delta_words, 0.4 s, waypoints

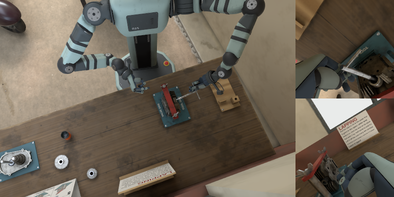R -28 1234 456, 97 17 -16, -16 1 -99, 0, tips 17 37 67, 15 40 104, 5 37 62, -8 34 55. L 187 1205 433, -91 28 -30, -19 -94 -30, 0, tips 12 -52 97, 18 -36 103, 4 -25 95, -9 -37 47. Base. Camera 1335, -2 95 31, 100 2 0

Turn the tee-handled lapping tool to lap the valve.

R right 1 away 1 tipaway 0t500500500i500499500m500500500r500500500 L right 12 down 19 near 1 tipnear 49 cw 15 tipright 17t507479483i496515491m500501499r500500500 B500500500
